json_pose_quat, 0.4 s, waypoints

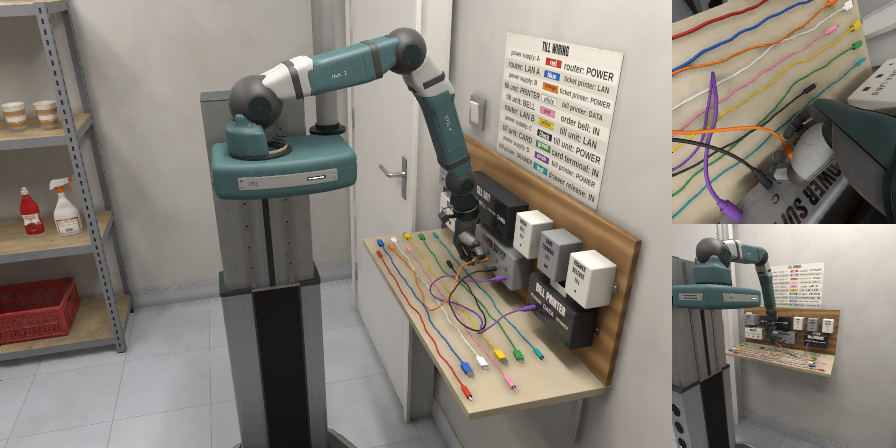R 61 536 952, 58 31 -75, -79 -1 -61, 13, tips 18 27 107, 18 66 108, 6 44 71. Base. Camera 1239 -66 1664, -89 17 -41, 21 98 -3
{"arm": {"position": [0.061, 0.536, 0.952], "rotation": [0.329, -0.700, 0.622, -0.120], "gripper": 0.013, "thumb": [0.018, 0.027, 0.107], "index": [0.018, 0.066, 0.108], "middle": [0.006, 0.044, 0.071]}, "base": [0.000, 0.000, 0.000]}

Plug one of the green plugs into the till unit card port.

{"arm": {"position": [0.059, 0.537, 0.954], "rotation": [0.332, -0.701, 0.620, -0.116], "gripper": 0.014, "thumb": [0.018, 0.027, 0.106], "index": [0.018, 0.067, 0.108], "middle": [0.006, 0.044, 0.075]}, "base": [-0.001, 0.000, 0.000]}
